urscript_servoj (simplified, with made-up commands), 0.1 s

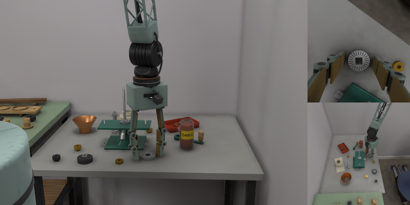R joints 68 57 110 0 13 -49, 295 -667 26, 0 0 -100, 33 94 0, 73. Torso joints 150. Base. Camera -550 45 512, 72 -64 -27, -66 -75 -1
servoj([1.1929, 0.9996, 1.9185, 0.0018, 0.2272, -0.8601])
rq_move(149)
set_torso([0.150])
set_base([0.000, 0.000, 0.0000])

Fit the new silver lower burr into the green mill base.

servoj([1.1927, 0.9978, 1.9234, 0.0000, 0.2184, -0.8583])
set_base([0.000, 0.000, -0.0002])
